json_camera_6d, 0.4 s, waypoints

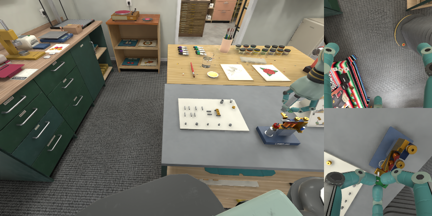R 518 6 568, 1 69 73, -5 73 -69, 11, tips 0 -13 132, 12 7 133, -13 7 133. L -519 62 174, 0 71 71, 95 -22 22, 142, tips 0 82 147, 71 -41 147, -71 -41 147. Base. Head -18 45. Camera 565, 0 -70 -71
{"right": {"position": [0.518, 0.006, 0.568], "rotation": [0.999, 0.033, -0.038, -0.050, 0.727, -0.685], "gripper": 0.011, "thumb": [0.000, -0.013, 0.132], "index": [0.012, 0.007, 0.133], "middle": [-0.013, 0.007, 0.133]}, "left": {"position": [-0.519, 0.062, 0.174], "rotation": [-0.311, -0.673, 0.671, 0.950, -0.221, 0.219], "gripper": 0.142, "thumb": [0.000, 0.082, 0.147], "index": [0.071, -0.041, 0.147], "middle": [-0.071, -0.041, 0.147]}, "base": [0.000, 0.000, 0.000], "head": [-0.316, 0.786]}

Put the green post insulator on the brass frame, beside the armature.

{"right": {"position": [0.518, 0.015, 0.575], "rotation": [0.998, 0.044, -0.043, -0.062, 0.744, -0.665], "gripper": 0.000, "thumb": [0.000, -0.010, 0.130], "index": [0.007, 0.004, 0.129], "middle": [-0.008, 0.004, 0.130]}, "left": {"position": [-0.519, 0.063, 0.173], "rotation": [-0.311, -0.674, 0.670, 0.950, -0.222, 0.219], "gripper": 0.142, "thumb": [0.000, 0.082, 0.147], "index": [0.071, -0.041, 0.147], "middle": [-0.071, -0.041, 0.147]}, "base": [0.000, 0.000, 0.000], "head": [-0.314, 0.786]}
